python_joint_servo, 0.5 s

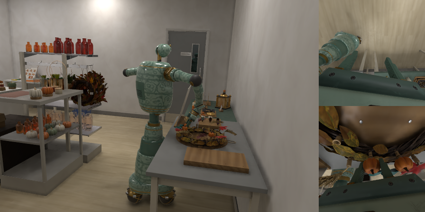R joints 49 92 -104 119 105 -64 -113, 98 -402 87, -42 23 -88, -48 -88 0, 42. L joints -67 60 82 131 135 -130 2, 196 500 324, 0 0 -100, 83 55 0, 80. Torso joints 455. Base. Camera -1073 -1949 683, 49 85 -22, 87 -49 4
right.servo_j([0.848, 1.613, -1.822, 2.081, 1.827, -1.122, -1.977])
right.gripper.move(0.042)
left.servo_j([-1.173, 1.044, 1.426, 2.282, 2.364, -2.268, 0.028])
left.gripper.move(0.080)
torso.move(0.455)
base.move(0.000, 0.000, 0.000)

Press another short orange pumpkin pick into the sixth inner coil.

right.servo_j([0.849, 1.614, -1.820, 2.086, 1.819, -1.129, -1.961])
right.gripper.move(0.056)
